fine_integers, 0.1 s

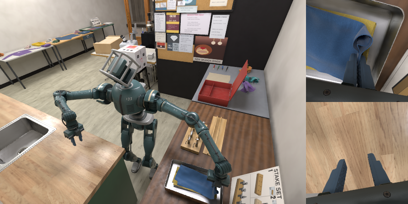R 454 -195 214, 17 -2 -99, -98 13 -17, 40. L 373 708 51, 1 -3 -100, 1 100 -3, 4. Base. Camera 847 563 1005, -73 -32 -61, -35 93 -7
45396,-19470,21351,-19920,22748,-1911,4000,37303,70761,5146,159,31325,-530,351,0,0,0

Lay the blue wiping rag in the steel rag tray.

45398,-19471,21352,-19919,22749,-1914,4000,37287,70909,5246,147,31329,-526,2851,-1,-1,0
